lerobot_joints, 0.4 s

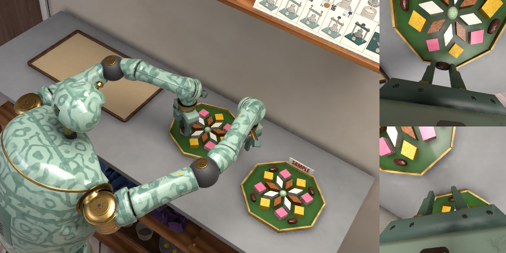R joints 126 21 -102 47 -115 117 83, 710 -233 94, -1 0 -100, -99 13 1, 42. L joints 126 0 -95 64 143 -113 94, 601 -33 86, 0 1 -100, -13 -99 -1, 33. Torso joints 121. Base. Camera -153 -899 1377, 45 50 -74, 80 -60 8
{"right_j1.pos": 126.2, "right_j2.pos": 21.2, "right_j3.pos": -102.1, "right_j4.pos": 47.0, "right_j5.pos": -114.6, "right_j6.pos": 117.3, "right_j7.pos": 82.8, "right_grip.pos": 38, "left_j1.pos": 126.1, "left_j2.pos": -0.2, "left_j3.pos": -95.0, "left_j4.pos": 64.2, "left_j5.pos": 142.6, "left_j6.pos": -113.1, "left_j7.pos": 93.7, "left_grip.pos": 30, "t1.pos": 121.2, "forward.pos": 0.0, "left.pos": 0.0, "turn_left.pos": 0.0}

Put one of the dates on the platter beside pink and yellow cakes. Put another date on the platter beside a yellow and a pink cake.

{"right_j1.pos": 126.2, "right_j2.pos": 21.2, "right_j3.pos": -102.1, "right_j4.pos": 46.9, "right_j5.pos": -114.6, "right_j6.pos": 117.3, "right_j7.pos": 82.7, "right_grip.pos": 38, "left_j1.pos": 120.4, "left_j2.pos": 1.2, "left_j3.pos": -96.0, "left_j4.pos": 68.4, "left_j5.pos": 134.6, "left_j6.pos": -107.3, "left_j7.pos": 91.9, "left_grip.pos": 28, "t1.pos": 121.0, "forward.pos": 0.0, "left.pos": 0.1, "turn_left.pos": 0.0}
